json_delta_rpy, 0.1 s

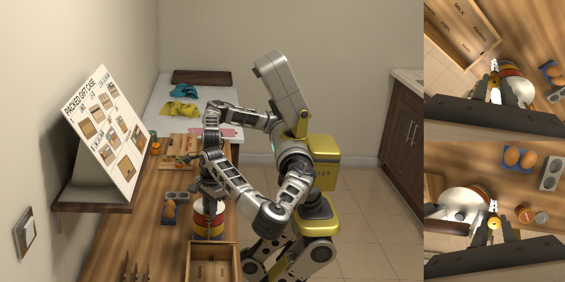R 345 124 163, 0 0 -100, 40 -92 0, 27. L 342 263 163, 0 0 -100, 61 -79 0, 25. Base. Camera 336 1408 981, 1 -90 -43, -100 -2 3

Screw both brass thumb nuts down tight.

{"right": {"rotation": {"roll": 0.0, "pitch": 0.0, "yaw": -12.3}, "grip": 0.18}, "left": {"rotation": {"roll": 0.0, "pitch": 0.0, "yaw": -12.2}, "grip": 0.18}}
